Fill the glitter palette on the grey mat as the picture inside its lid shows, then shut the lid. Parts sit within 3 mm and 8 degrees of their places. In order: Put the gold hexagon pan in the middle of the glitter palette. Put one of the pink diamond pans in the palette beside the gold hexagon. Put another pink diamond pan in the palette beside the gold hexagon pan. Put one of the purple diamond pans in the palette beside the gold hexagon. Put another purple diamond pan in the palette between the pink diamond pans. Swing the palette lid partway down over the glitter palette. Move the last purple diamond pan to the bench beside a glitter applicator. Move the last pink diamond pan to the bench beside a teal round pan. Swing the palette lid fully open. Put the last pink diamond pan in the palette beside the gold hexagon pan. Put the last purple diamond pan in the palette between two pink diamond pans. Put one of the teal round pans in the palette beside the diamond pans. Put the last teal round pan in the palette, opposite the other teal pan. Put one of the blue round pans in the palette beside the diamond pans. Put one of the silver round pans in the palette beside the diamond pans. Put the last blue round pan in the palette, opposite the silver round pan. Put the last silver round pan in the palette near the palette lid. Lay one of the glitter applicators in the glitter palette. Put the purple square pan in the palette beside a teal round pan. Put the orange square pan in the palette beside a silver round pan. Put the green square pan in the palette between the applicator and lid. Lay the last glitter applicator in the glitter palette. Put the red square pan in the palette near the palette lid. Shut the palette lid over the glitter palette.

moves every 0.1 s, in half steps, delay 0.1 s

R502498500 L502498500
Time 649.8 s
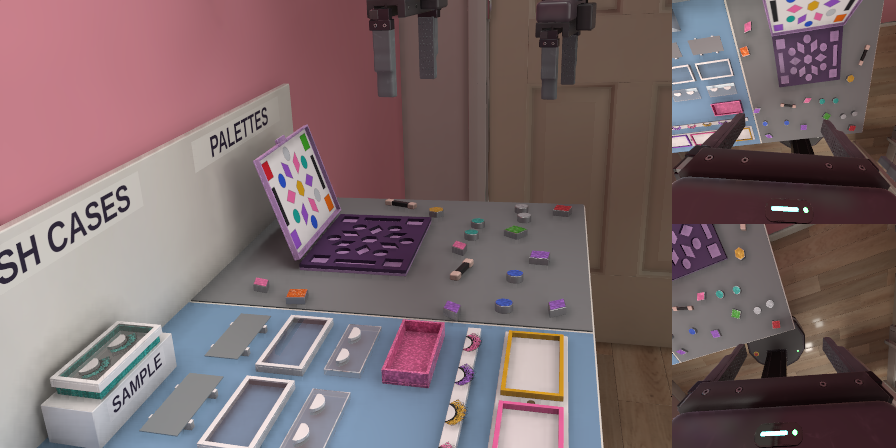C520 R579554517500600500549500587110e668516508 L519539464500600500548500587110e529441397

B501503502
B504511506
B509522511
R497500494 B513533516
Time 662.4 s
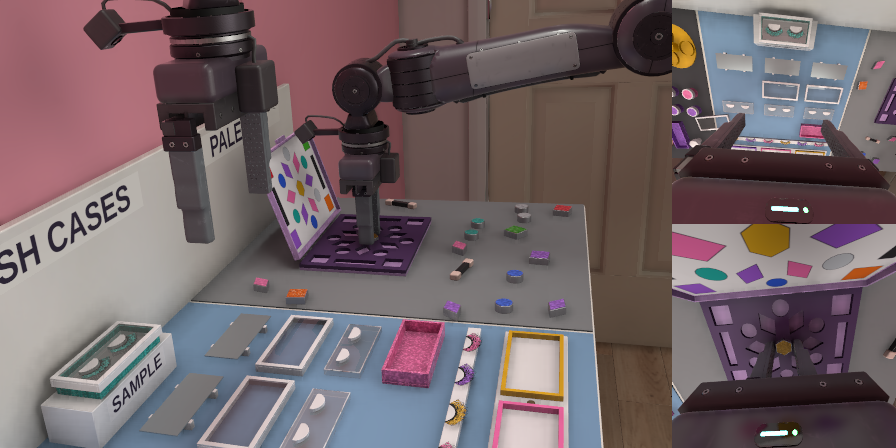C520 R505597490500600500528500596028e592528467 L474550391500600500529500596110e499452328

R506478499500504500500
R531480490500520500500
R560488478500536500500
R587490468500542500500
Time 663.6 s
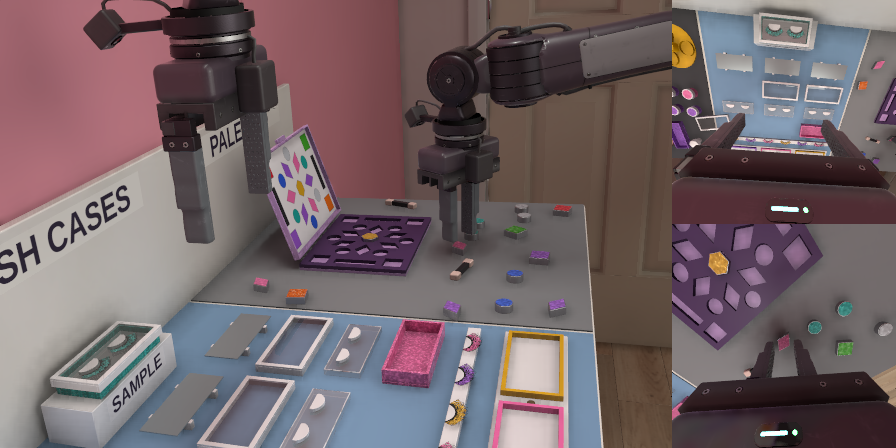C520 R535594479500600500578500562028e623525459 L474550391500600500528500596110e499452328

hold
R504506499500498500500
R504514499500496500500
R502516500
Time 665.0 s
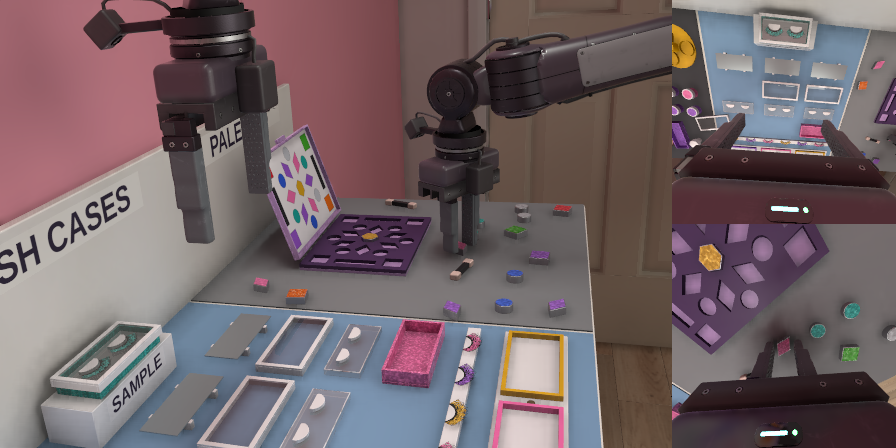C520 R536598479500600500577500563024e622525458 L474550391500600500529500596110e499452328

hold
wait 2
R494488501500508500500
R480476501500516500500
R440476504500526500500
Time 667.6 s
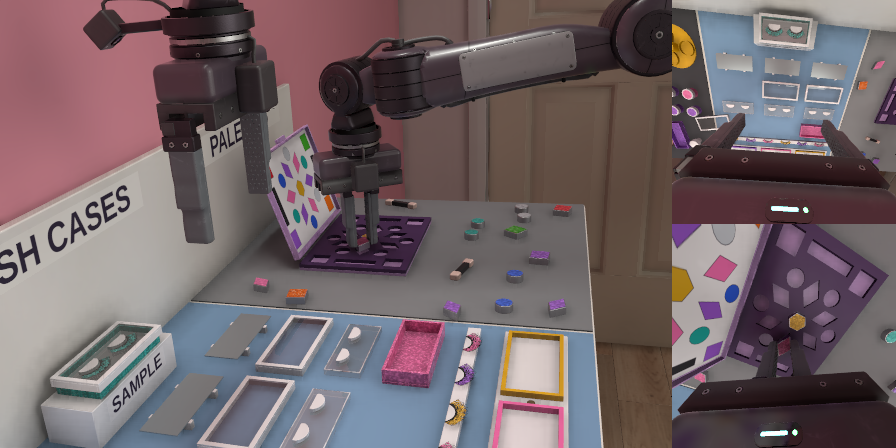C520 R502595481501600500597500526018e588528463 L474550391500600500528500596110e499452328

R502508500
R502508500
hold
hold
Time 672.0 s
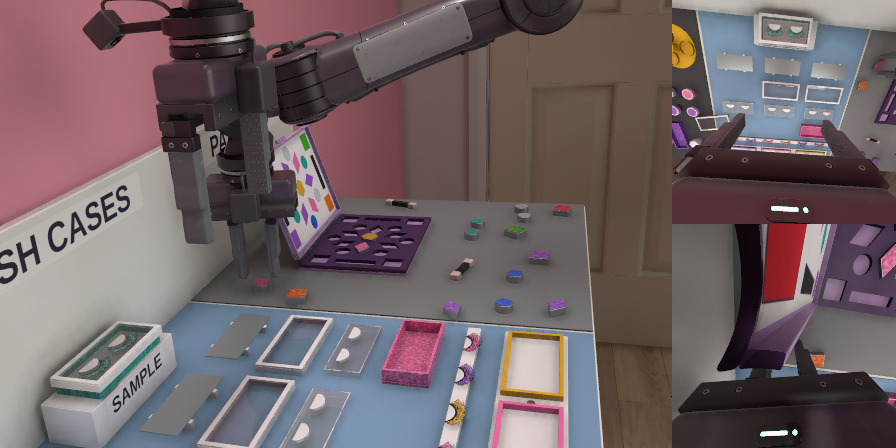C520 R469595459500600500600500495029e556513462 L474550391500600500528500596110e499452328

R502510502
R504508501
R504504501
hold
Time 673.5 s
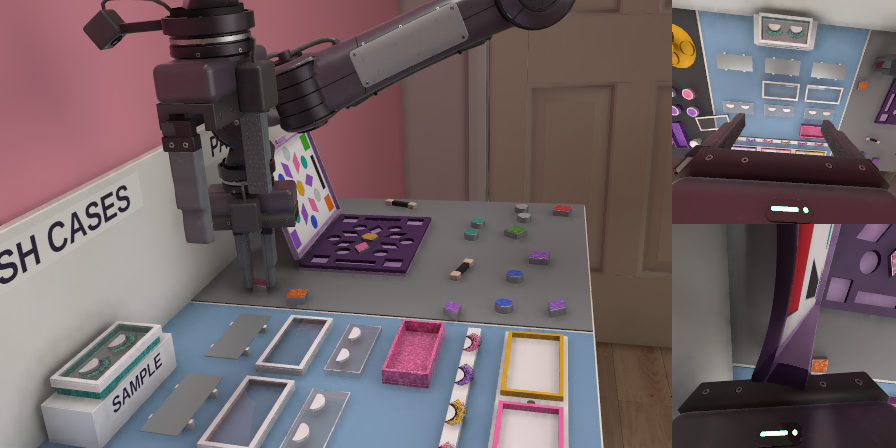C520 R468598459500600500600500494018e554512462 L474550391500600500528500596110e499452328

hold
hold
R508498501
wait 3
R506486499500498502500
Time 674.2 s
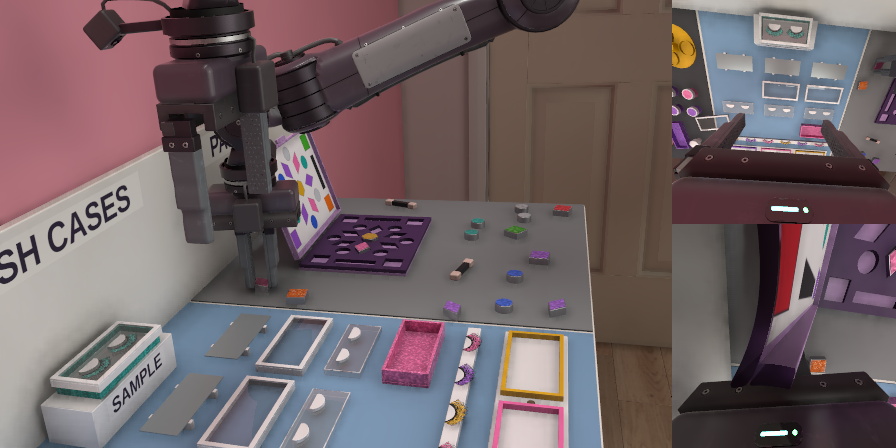C520 R469598459500600500600500494018e555513462 L474550391500600500529500596110e499452328

R512476496500496502500
R535478487500494500500
R558482482500492500500
R576486498500490500500
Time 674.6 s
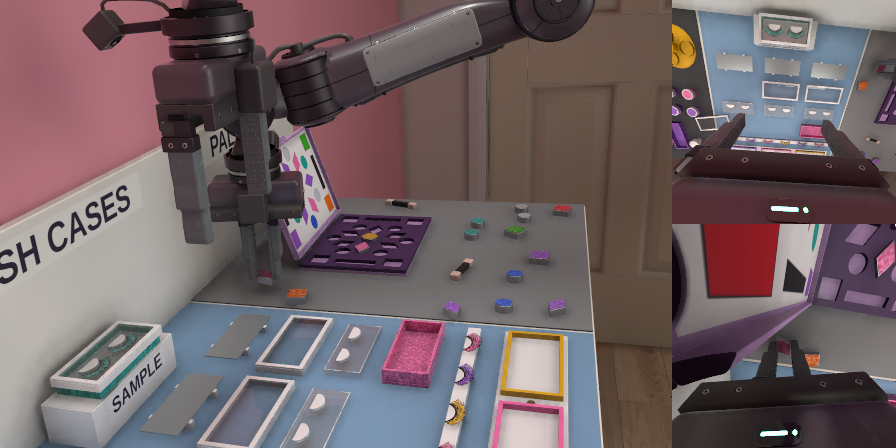C520 R472595457500600500600500497018e561517462 L474550391500600500529500596110e499452328

R584490523500490500500
R572492553500490498500
R554492575500490498500
R538492588500490500500
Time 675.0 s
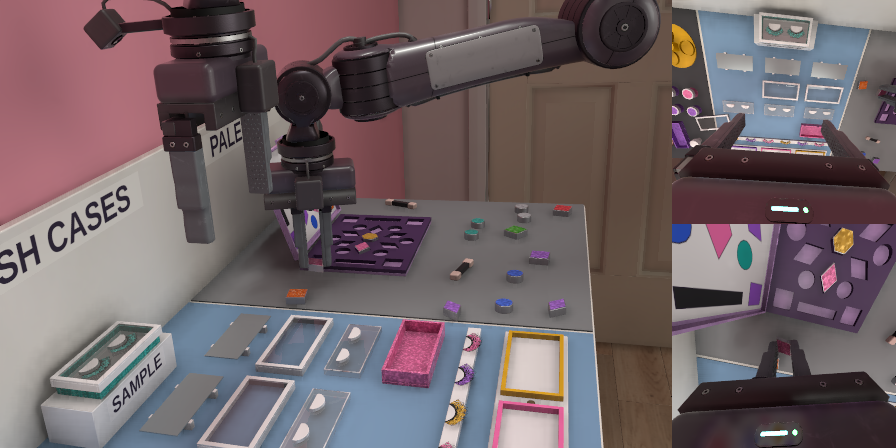C520 R488592461500600500600500505018e578525464 L475550391500600500528500596110e499452328

R530494591500490500500
R523496594500490500500
R520500592502490500500
R519504582502490500500
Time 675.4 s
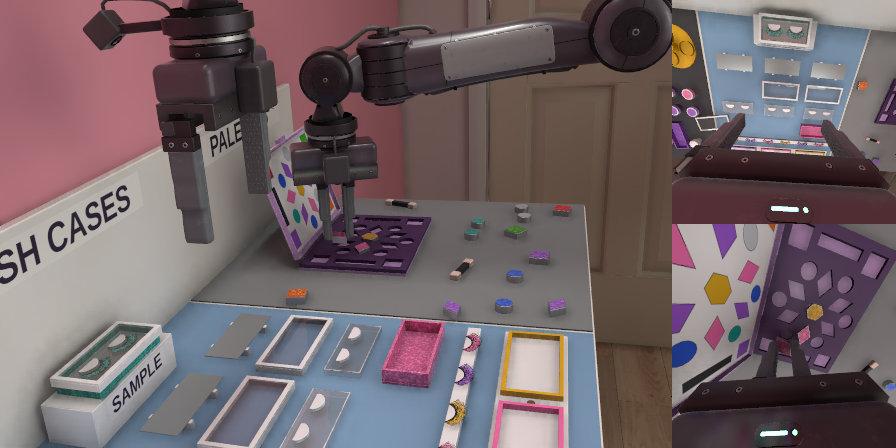C520 R494591481500600499599500512018e584526468 L474550391500600500529500596110e499452328

R517508570500490500500
R514508547500492500500
R511508525500494500500
R507504509
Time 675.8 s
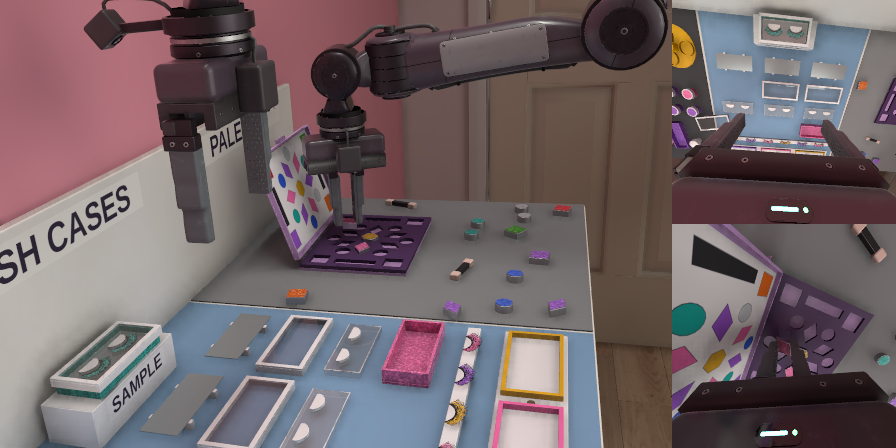C520 R498593496500600500598500519018e584526471 L474550391500600500529500596110e499452328

R504500503
hold
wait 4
R500500498
hold
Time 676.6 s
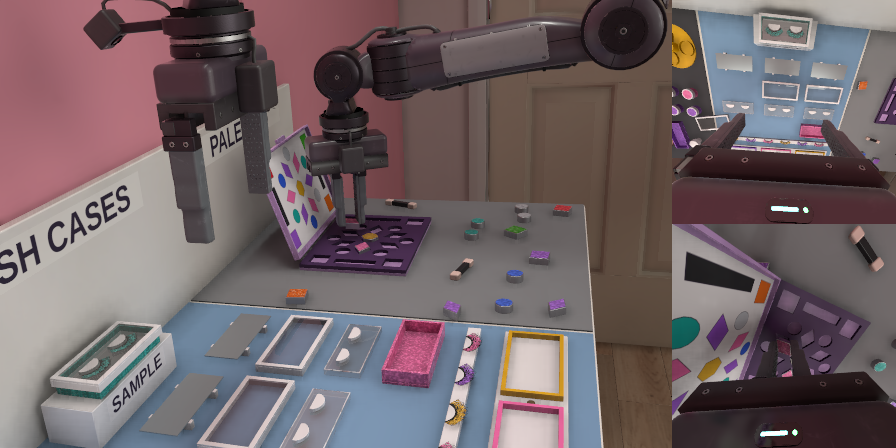C520 R498593497500600500598500521018e585526471 L474550391500600500528500596110e499452328

hold
hold
R502504502
R502510502
R502512502
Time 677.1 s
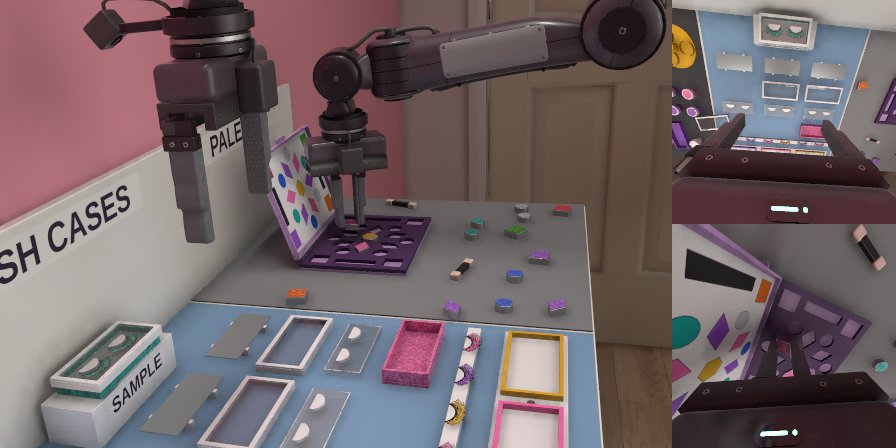C520 R498594497500600500598500521018e584526472 L474550391500600500529500596110e499452328

R502510500
R502508500
R502508500
hold
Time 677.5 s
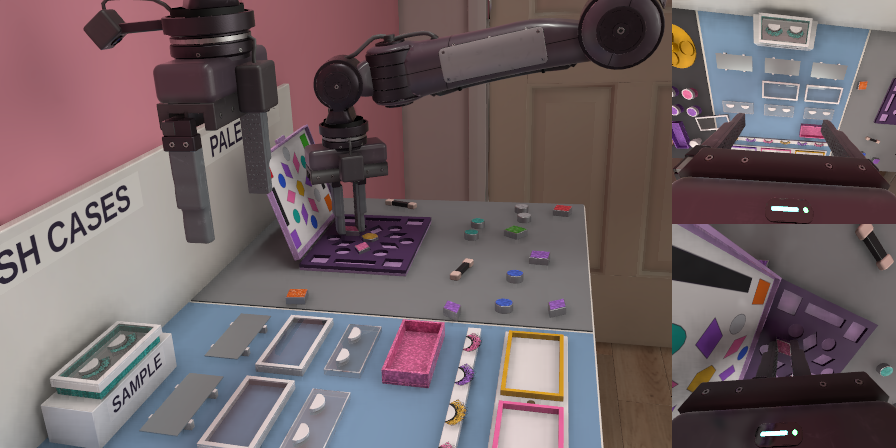C520 R498597497500600500598500521018e584526472 L474550391500600500529500596110e499452328

hold
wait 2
R502498500500500500510
R502498500500500500506
hold
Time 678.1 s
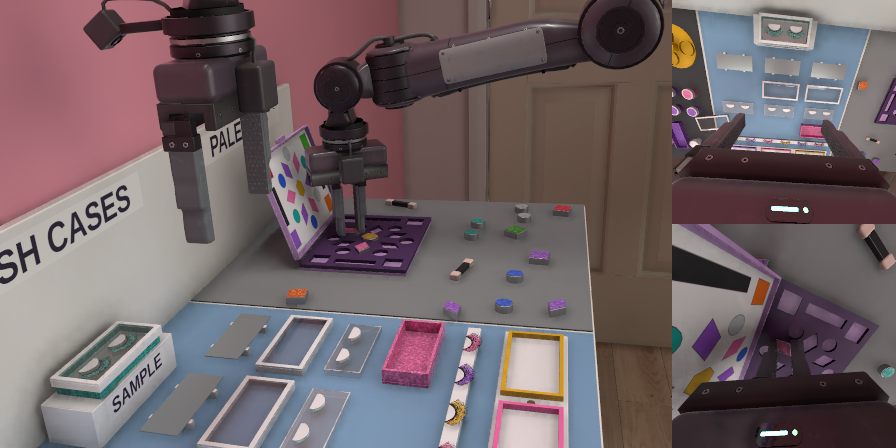C520 R498597497500600500598500521018e584526472 L474550391500600500528500596110e499452328

hold
hold
hold
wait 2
R502486500
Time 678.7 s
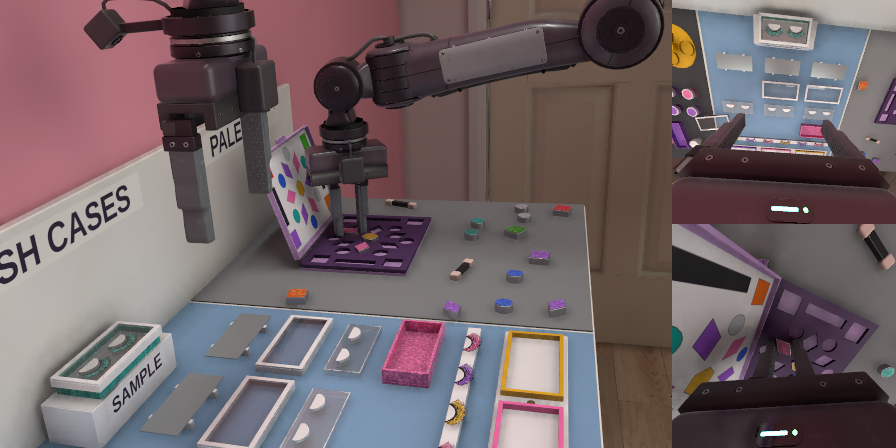C520 R498597497500600500598500521024e584526472 L474550391500600500529500596110e499452328

R503478496500498500500
R514482472500490500500
R527490444500482500505
R538494420500480500500
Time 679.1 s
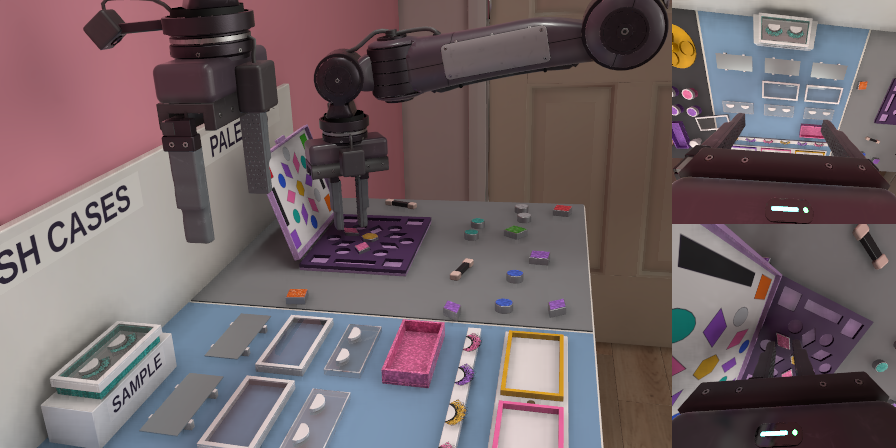C520 R499594495500600500597500524024e586527471 L474550391500600500528500596110e499452328

R546494403500480500500
R547494397500480500500
R547494397500480500500
R547496399500480500500
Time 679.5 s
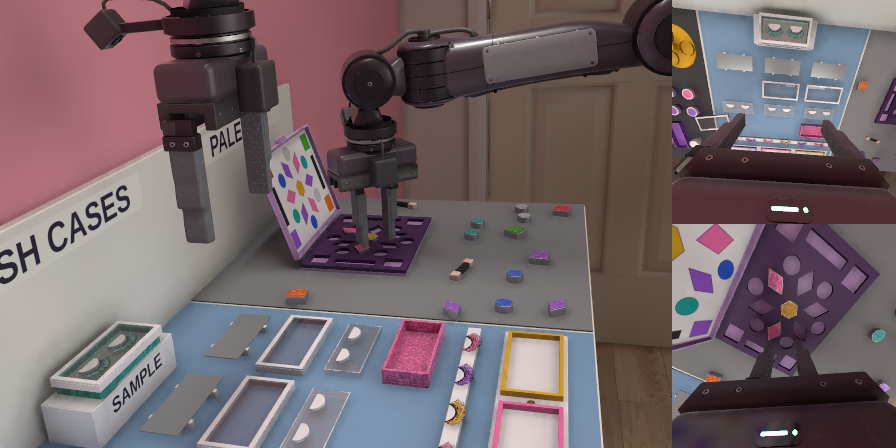C520 R508593475500600500592500538029e598528466 L474550391500600500528500596110e499452328

R547496397498480500500
R547494397498480500500
R547496399500480500500
R542502410500480500500
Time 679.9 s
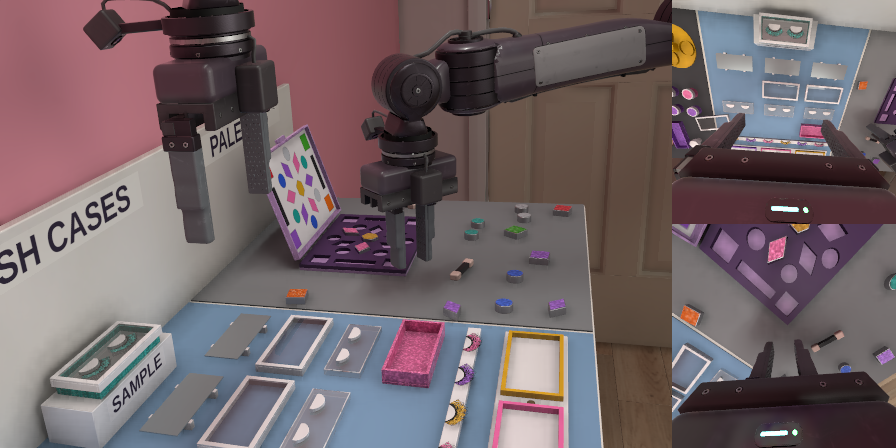C520 R518592452500600500585500552029e607528467 L474550391500600500528500596110e499452328

R536508425498480498500
R525510448498482498500
R514510470500486500500
R506506487
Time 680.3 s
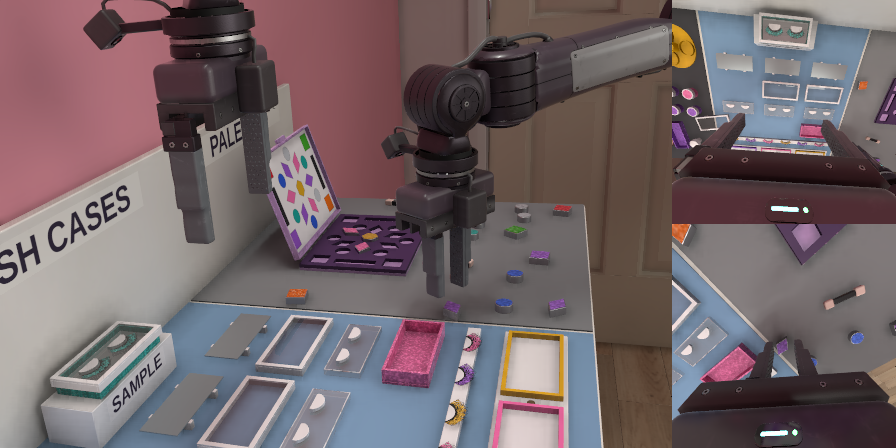C520 R526593435500600500577500564029e609528469 L474550391500600500529500596110e499452328

hold
R502498502
hold
hold
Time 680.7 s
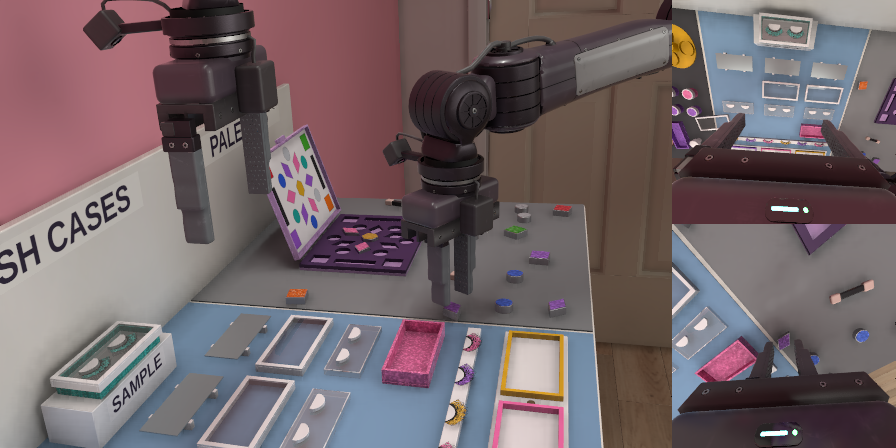C520 R526594433500600500575500566029e609528469 L474550391500600500529500596110e499452328

hold
R500506502
R500512502
R502514502
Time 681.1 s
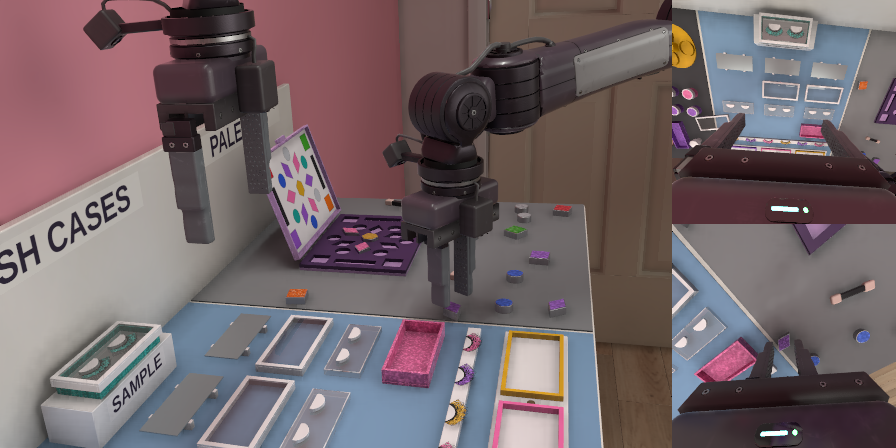C520 R526595434500600500575500566029e609528469 L474550391500600500529500596110e499452328

R502514500
R502510502
R502506502
hold
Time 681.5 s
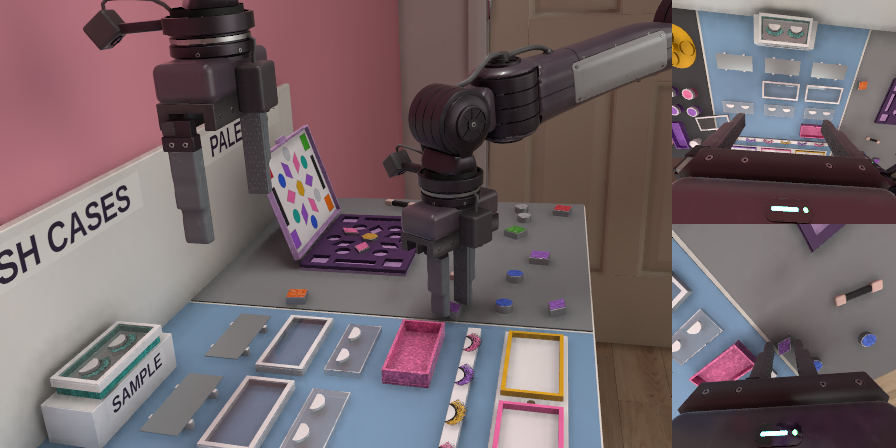C520 R526598434500600500575500566029e608528469 L474550391500600500528500596110e499452328

hold
R502498500500500500484
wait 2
R502500502
hold
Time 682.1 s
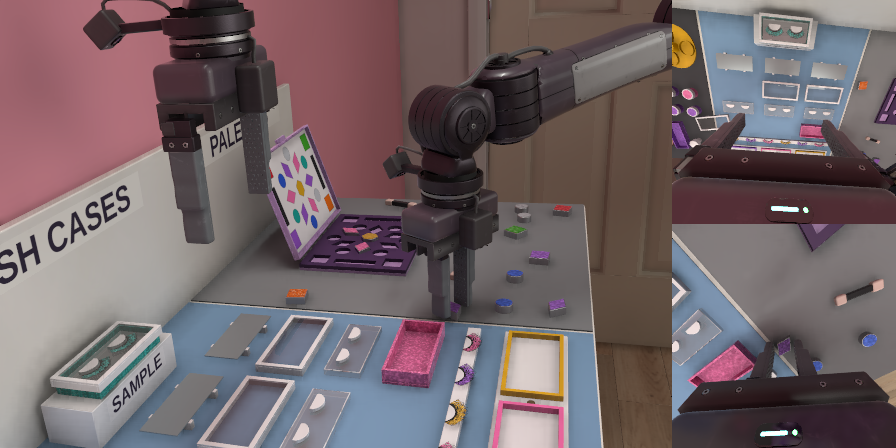C520 R526598434500600500575499566021e608528469 L474550391500600500528500596110e499452328

hold
hold
R502500502500498500494
hold
hold
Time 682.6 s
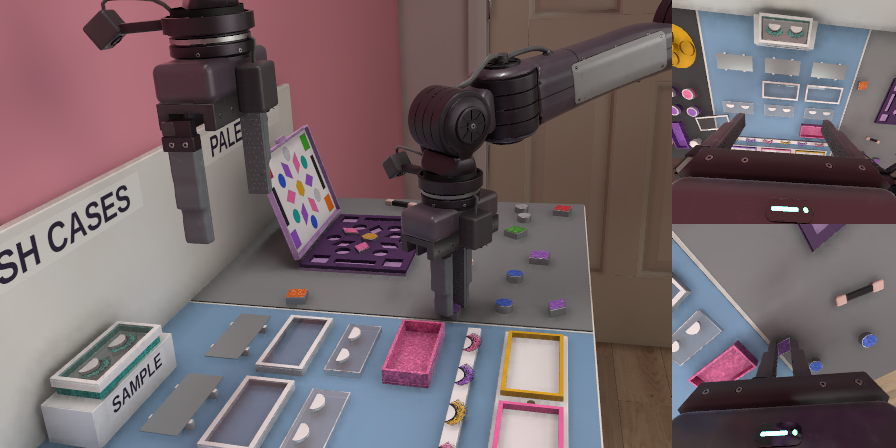C520 R526598434500600500574500567018e608528469 L474550391500600500528500596110e499452328

R501488506500494500500
R498478516500488500500
R490476544498480500500
R480478575498474500500
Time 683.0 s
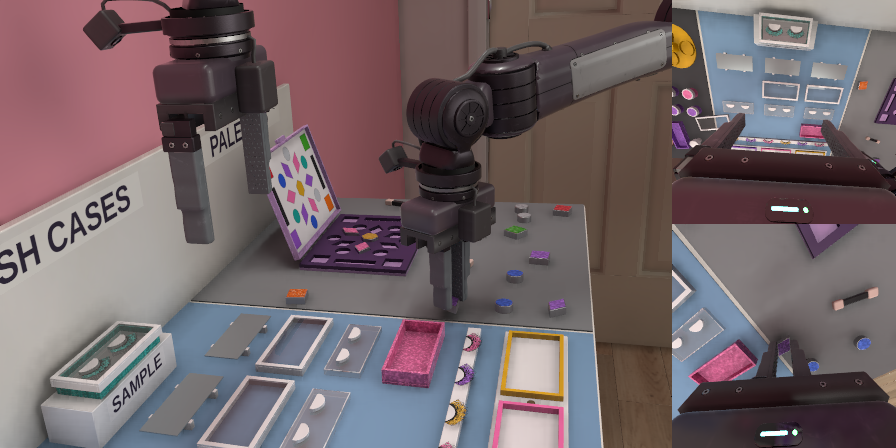C520 R526596435500600500571499570018e608528469 L474550391500600500529500596110e499452328

R473484600500470500500
R469488615502470500500
R467492619500470500500
R467496617500472500500
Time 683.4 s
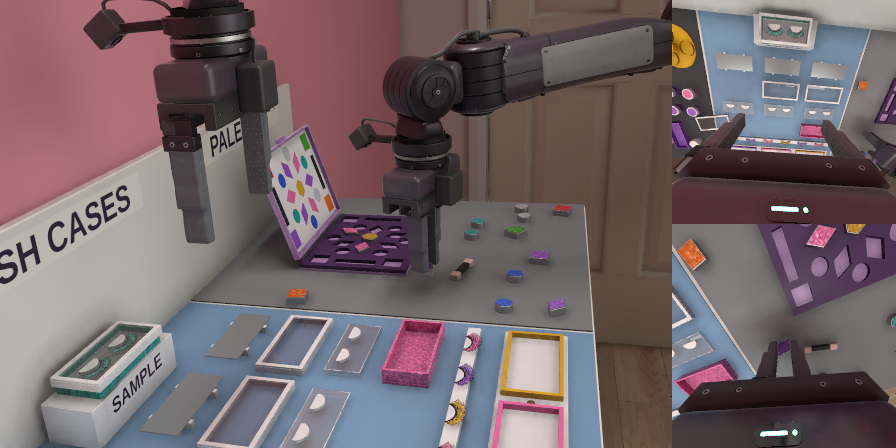C520 R520592455500600500554500584018e608528466 L474550391500600500529500596110e499452328

R472502607502472502500
R476504592502472502500
R484506563500476500500
R492506533500480500500
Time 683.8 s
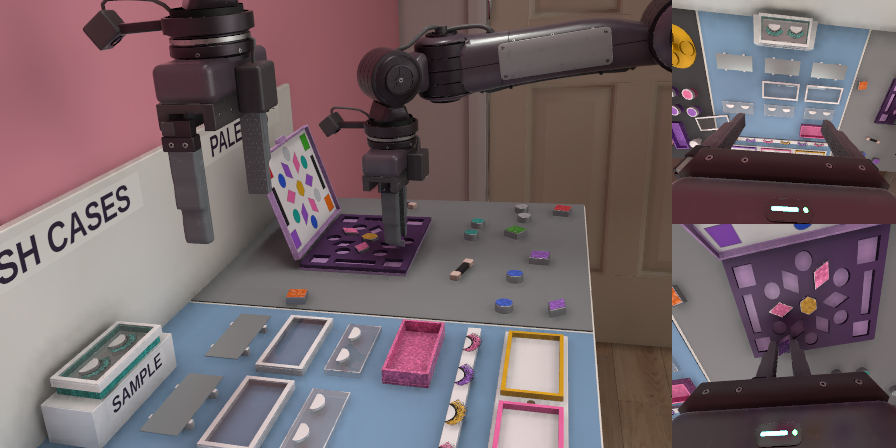C520 R513592479500600500535500594018e601528467 L474550391500600500529500596110e499452328

R498502514
hold
hold
hold
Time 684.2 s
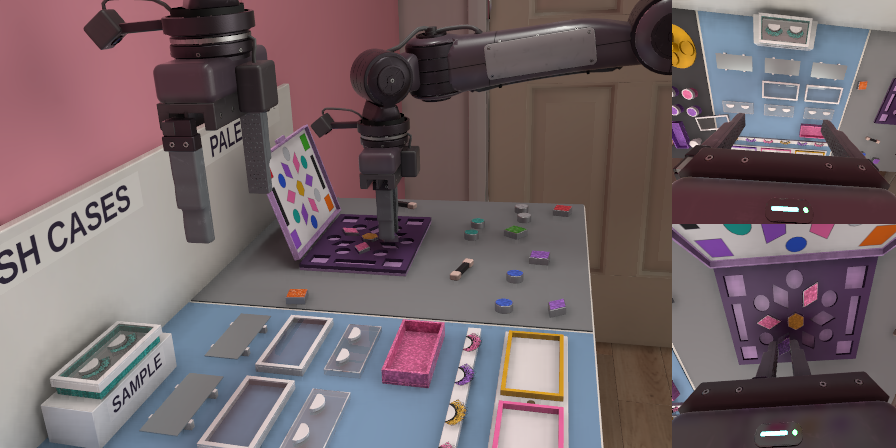C520 R511593483500600500526500597018e598528469 L474550391500600500529500596110e499452328

R502506500
R502512502
R502512502
R502510502
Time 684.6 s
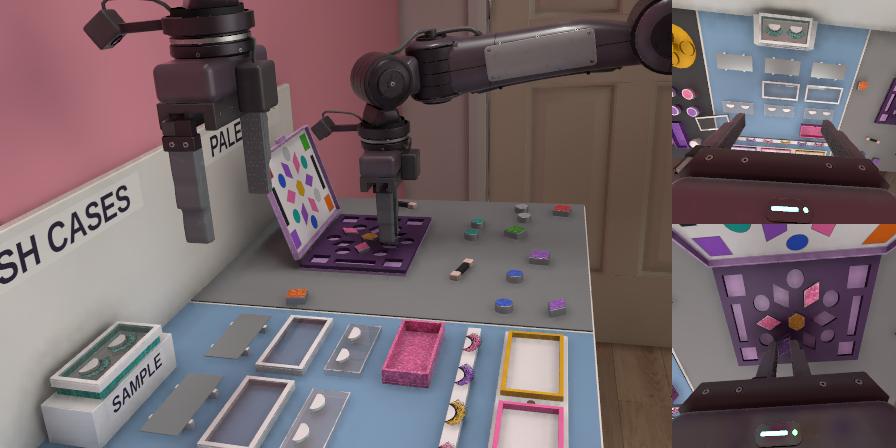C520 R512595483500600500526500596018e598528469 L474550391500600500528500596110e499452328

R502508500
R502508500
hold
hold
